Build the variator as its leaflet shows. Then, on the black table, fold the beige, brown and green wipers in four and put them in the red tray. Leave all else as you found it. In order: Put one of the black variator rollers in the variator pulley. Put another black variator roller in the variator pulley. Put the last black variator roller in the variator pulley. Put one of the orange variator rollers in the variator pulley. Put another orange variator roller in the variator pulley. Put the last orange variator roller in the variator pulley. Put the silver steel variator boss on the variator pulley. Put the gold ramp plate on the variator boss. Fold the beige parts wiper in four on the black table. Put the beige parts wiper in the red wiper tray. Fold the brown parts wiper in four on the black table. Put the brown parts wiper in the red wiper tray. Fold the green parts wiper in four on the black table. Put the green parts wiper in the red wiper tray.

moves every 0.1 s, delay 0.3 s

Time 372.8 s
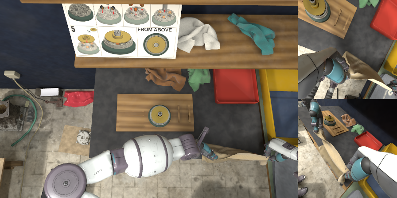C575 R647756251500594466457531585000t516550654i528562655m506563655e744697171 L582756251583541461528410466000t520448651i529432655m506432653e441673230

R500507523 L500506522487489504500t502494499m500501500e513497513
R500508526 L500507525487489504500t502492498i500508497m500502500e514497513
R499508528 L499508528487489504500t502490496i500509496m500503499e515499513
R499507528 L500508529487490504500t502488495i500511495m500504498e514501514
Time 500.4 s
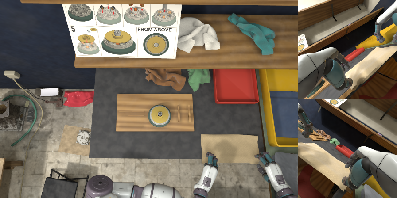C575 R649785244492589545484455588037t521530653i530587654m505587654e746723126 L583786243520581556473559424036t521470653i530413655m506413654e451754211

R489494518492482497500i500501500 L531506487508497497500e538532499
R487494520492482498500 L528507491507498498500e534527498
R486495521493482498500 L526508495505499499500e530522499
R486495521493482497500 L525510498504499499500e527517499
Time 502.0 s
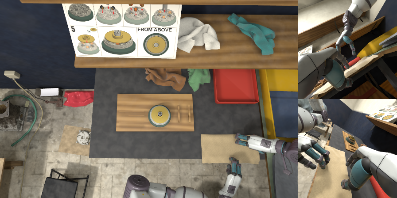C575 R630780267489599507408488536055t521521653i530595654m505596654e738714176 L618799240520562576484579440036t521470653i530413655m506413654e490783210

R484504514499481495500
R484505513499482496500
R486504511499485497500
R490503508499489497500
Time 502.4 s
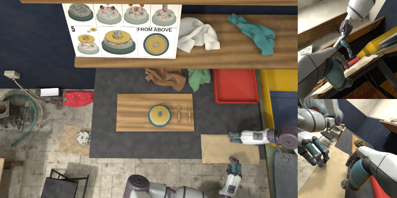C575 R625781272494600502401494511055t521521653i530595654m505596654e730716191 L618799240520562576484579440036t521470653i530413655m506413654e490783210

R494502504499493498500
R497501502500496498500
R499501501500499499500
R500500501
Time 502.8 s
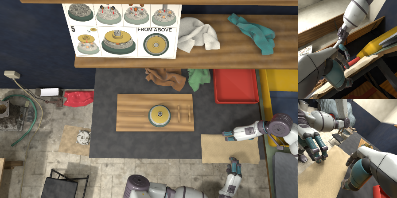C575 R619783277498600500401498489055t521521653i530595654m505596654e721718202 L618799240520562576484579440036t521470653i530413655m506413654e490783210

hold
hold
hold
R500501500 L500500501t500504500i500497500m500497500
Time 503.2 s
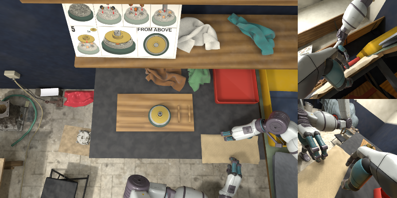C575 R618784277500600500401500486055t521521653i530595654m505596654e719718204 L618799240520562576484579440036t521470653i530413655m506413654e490783210

R500502500 L501500503t500507500i500494500m500494500
R500504500 L501500505m500494500
R500506500e499499501 L501500506
R500506500 L501501507
R500506501 L501501507
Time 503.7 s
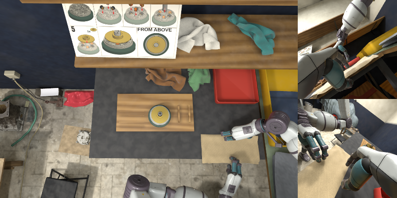C575 R618784277500600500401500486055t521521653i530595654m505596654e719718204 L618799241520562576484579440045t521475653i530409655m506409654e490783210

R499506500 L501501507
R500506500 L501500508
R500506500 L501499508
R500507500 L501499506e500497506
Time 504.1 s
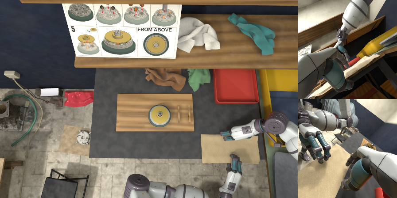C575 R618787278500600500401500486055t521521653i530595654m505596654e719719204 L618799243520562576484579440049t521477653i530407655m506407654e490782211

R499506500 L501498503
R500506500 L500497502
R500506500 L500494501
R500506500 L500492501
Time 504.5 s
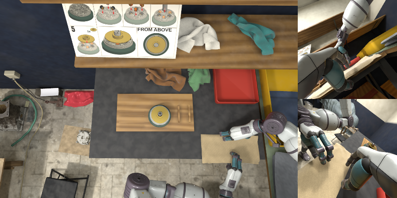C575 R618789278500600500401500486055t521521653i530595654m505596654e718720204 L619799246520562576484579440049t521477653i530407655m506407654e490782212

R500506501 L500492500
R500505501 L500493500
R499505500 L500494500
R499503500 L500494500
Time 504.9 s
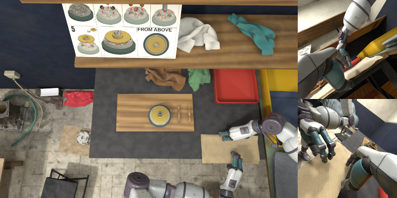C575 R618791278500600500401500486055t521521653i530595654m505596654e718721204 L619797247520562576484579440049t521477653i530407655m506407654e490781213

R500502500 L500494500
L500494500
L500495500
L500497500e501498504
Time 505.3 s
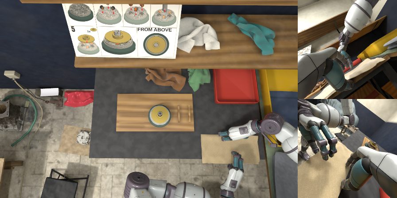C575 R618793278500600500401500486055t521521653i530595654m505596654e718722204 L619794246520562576484579440049t521477653i530407655m506407654e490781213

L500498500
Lt500498500i500502500m500502500
R500500500 L500500499t500497500m500501500
L500501498t501493499i500505499m500502499
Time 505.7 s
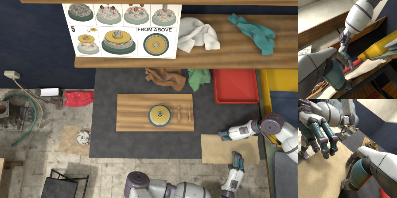C575 R618793278500600500401500486055t521521653i530595654m505596654e718722204 L619792247520562576484579440049t521477653i530407655m506407654e490780214

L499502498t500498500i500503500m500502500
L499502498m500501500
L499503499t500495500i500504500m500502500
L500503498t500499501i500502500m500502500
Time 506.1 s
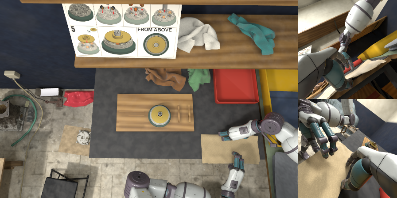C575 R618793278500600500401500486055t521521653i530595654m505596654e718722204 L619792246520562576484579440042t522473652i530411654m506409654e490780214

L500503498t500497500i500505500m500504500
L500502498t500497500i500505500m500504500
L499502499t500496500i500505500m500504500
L499502498i500505500m500504500
